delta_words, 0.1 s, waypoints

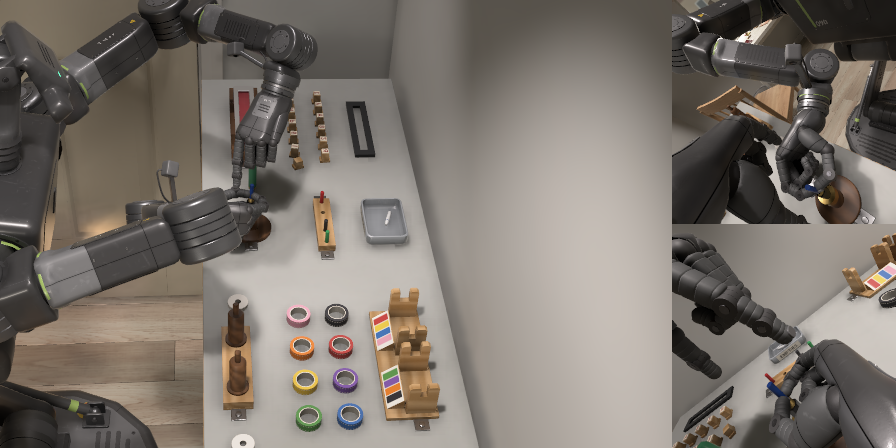R -70 1264 1432, 44 26 86, 89 0 -45, 0, tips 19 37 105, 19 53 108, 7 45 63, -10 43 56, -22 42 51. L -76 1186 1423, -3 100 -6, 41 7 91, 66, tips 15 8 124, 15 -102 125, 7 -44 74, -10 -40 66, -21 -39 59. Base. Camera 1343, 4 68 73, 100 -6 0

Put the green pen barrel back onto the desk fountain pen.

R left 1 down 3 tipnear 1t500499500i499501501m500499501r500500500l501500500 L up 9 away 9 ccw 1 close 20t500486500i500514500m500500499r500500500l500500499 B500500500
